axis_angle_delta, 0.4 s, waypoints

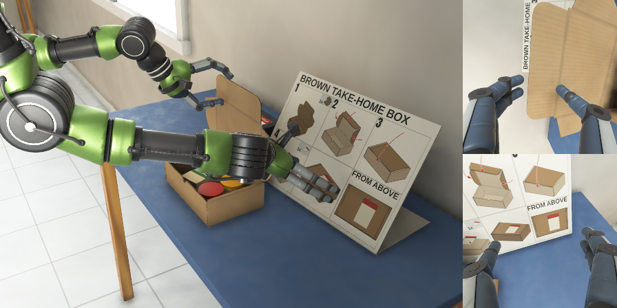R 690 -188 982, 81 9 -57, 11 -99 0, 126, tips 0 -73 145, 12 72 146, -12 72 146. L 576 88 1091, 95 3 -32, -32 -8 -94, 51, tips 0 35 146, 12 -33 147, -12 -34 147. Base. Camera 282 -988 1528, 25 84 -49, 96 -29 -1

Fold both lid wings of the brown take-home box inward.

right position: -0.2 1.0 0.0; thumb: 0.0 -0.1 0.0; index: 0.0 0.0 0.0; middle: 0.0 0.0 0.0
left position: 2.0 0.6 -3.7; rotation: 0.25 -0.97 0.01 13.1; gripper: 5.2; thumb: 0.0 0.0 0.0; index: 0.0 -0.1 0.0; middle: 0.0 -0.1 0.0
base: 0.0 0.0 0.0
